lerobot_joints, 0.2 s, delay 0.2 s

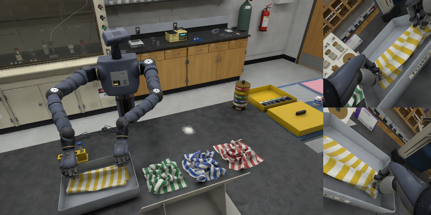R joints 91 32 -113 59 -108 31 -137, 766 -259 57, 15 1 -99, 99 5 15, 0, tips 17 39 125, 23 51 126, 3 52 125, -13 47 122, -28 49 109. L joints 76 4 -84 53 42 -52 50, 737 -33 56, 15 -3 -99, -97 20 -15, 0, tips 16 -40 125, 22 -53 126, 4 -50 125, -13 -47 122, -28 -49 110. Torso joints 727. Base. Camera 1571 99 899, -84 11 -52, 17 98 -5
{"right_j1.pos": 90.6, "right_j2.pos": 32.5, "right_j3.pos": -113.2, "right_j4.pos": 59.4, "right_j5.pos": -108.4, "right_j6.pos": 30.8, "right_j7.pos": -136.8, "right_grip.pos": 0, "right_thumb_x.pos": 16.8, "right_thumb_y.pos": 38.5, "right_thumb_z.pos": 124.7, "right_index_x.pos": 22.8, "right_index_y.pos": 51.4, "right_index_z.pos": 125.8, "right_middle_x.pos": 3.2, "right_middle_y.pos": 52.4, "right_middle_z.pos": 125.2, "right_ring_x.pos": -12.9, "right_ring_y.pos": 47.0, "right_ring_z.pos": 122.1, "right_little_x.pos": -27.9, "right_little_y.pos": 48.7, "right_little_z.pos": 109.5, "left_j1.pos": 76.1, "left_j2.pos": 3.9, "left_j3.pos": -83.6, "left_j4.pos": 52.8, "left_j5.pos": 42.5, "left_j6.pos": -51.8, "left_j7.pos": 49.6, "left_grip.pos": 0, "left_thumb_x.pos": 16.2, "left_thumb_y.pos": -40.2, "left_thumb_z.pos": 124.6, "left_index_x.pos": 21.8, "left_index_y.pos": -52.9, "left_index_z.pos": 126.2, "left_middle_x.pos": 3.7, "left_middle_y.pos": -50.5, "left_middle_z.pos": 124.9, "left_ring_x.pos": -12.8, "left_ring_y.pos": -47.0, "left_ring_z.pos": 121.5, "left_little_x.pos": -27.6, "left_little_y.pos": -49.0, "left_little_z.pos": 109.5, "t1.pos": 727.2, "forward.pos": 0.0, "left.pos": 0.0, "turn_left.pos": 0.0}

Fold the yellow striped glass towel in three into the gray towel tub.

{"right_j1.pos": 90.6, "right_j2.pos": 32.5, "right_j3.pos": -113.2, "right_j4.pos": 59.4, "right_j5.pos": -108.4, "right_j6.pos": 30.8, "right_j7.pos": -136.8, "right_grip.pos": 20, "right_thumb_x.pos": 15.4, "right_thumb_y.pos": 25.8, "right_thumb_z.pos": 124.5, "right_index_x.pos": 20.6, "right_index_y.pos": 65.2, "right_index_z.pos": 124.9, "right_middle_x.pos": 4.3, "right_middle_y.pos": 67.3, "right_middle_z.pos": 125.3, "right_ring_x.pos": -13.9, "right_ring_y.pos": 68.7, "right_ring_z.pos": 123.0, "right_little_x.pos": -28.1, "right_little_y.pos": 69.1, "right_little_z.pos": 109.4, "left_j1.pos": 76.1, "left_j2.pos": 3.8, "left_j3.pos": -83.6, "left_j4.pos": 52.8, "left_j5.pos": 42.5, "left_j6.pos": -51.8, "left_j7.pos": 49.6, "left_grip.pos": 21, "left_thumb_x.pos": 15.3, "left_thumb_y.pos": -25.3, "left_thumb_z.pos": 124.4, "left_index_x.pos": 20.8, "left_index_y.pos": -69.3, "left_index_z.pos": 127.2, "left_middle_x.pos": 4.0, "left_middle_y.pos": -64.2, "left_middle_z.pos": 125.1, "left_ring_x.pos": -12.8, "left_ring_y.pos": -64.7, "left_ring_z.pos": 121.7, "left_little_x.pos": -28.7, "left_little_y.pos": -71.8, "left_little_z.pos": 110.5, "t1.pos": 727.2, "forward.pos": 0.0, "left.pos": 0.0, "turn_left.pos": 0.0}
